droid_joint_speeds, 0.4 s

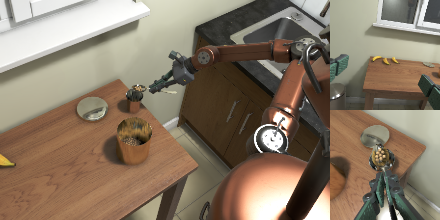R joints 98 130 -120 109 -51 26 -47, 490 -576 892, 66 13 -74, 25 -97 5, 5. L joints 4 52 38 94 -57 70 -66, 539 475 1065, 71 -70 -7, -71 -70 -12, 138. Torso joints 283. Camera 392 465 2034, 2 -64 -77, -97 -19 13

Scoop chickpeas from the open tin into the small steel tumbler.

[-0.35, -0.29, 0.77, -0.10, -0.80, 0.75, 0.87, 1.00, 0.00, 0.00, 0.00, 0.00, 0.00, 0.00, 0.00, 0.00, 0.000]
